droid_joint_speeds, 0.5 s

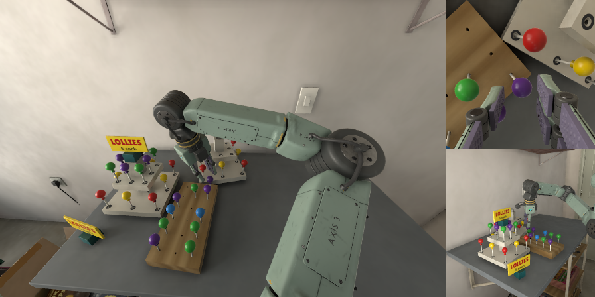R joints 20 114 -69 115 -74 107 34, 568 240 125, 27 -13 -96, 86 -41 30, 34. Torso joints 581. Base. Camera 238 35 471, 77 33 -54, 39 -92 0

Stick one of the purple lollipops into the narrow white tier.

[0.05, -0.08, -0.10, 0.09, -0.11, -0.08, -0.02, 0.71, 0.000, 0.000, 0.000, 0.000]
